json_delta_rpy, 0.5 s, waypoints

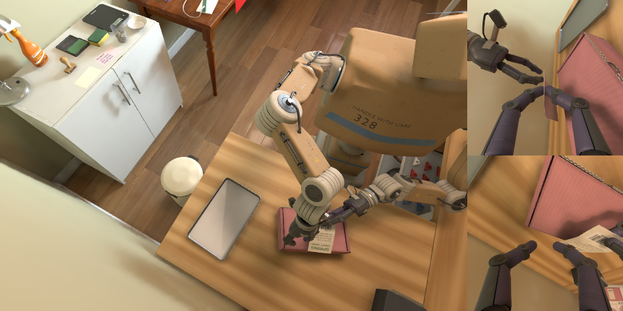R 519 -157 905, 19 15 -97, -61 79 0, 26, tips 0 -22 146, 0 21 147. L 439 -92 907, 72 -66 -20, -33 -8 -94, 0, tips 0 6 146, 0 -7 146. Base. Camera 674 -320 1723, -40 -15 -90, -34 94 -1

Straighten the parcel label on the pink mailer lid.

{"right": {"position": {"x": 0.0, "y": -0.7, "z": -0.2}, "rotation": {"roll": 0.1, "pitch": 0.0, "yaw": 0.0}, "grip": 0.21, "thumb": {"thumb_x": 0.0, "thumb_y": 0.5, "thumb_z": -0.2}, "index": {"index_x": 0.0, "index_y": 0.3, "index_z": 0.1}}, "left": {"position": {"x": -12.8, "y": -35.9, "z": -5.1}, "rotation": {"roll": 0.1, "pitch": -0.5, "yaw": 3.1}, "thumb": {"thumb_x": 0.0, "thumb_y": -5.0, "thumb_z": -2.2}, "index": {"index_x": 0.0, "index_y": 7.9, "index_z": -3.7}}}
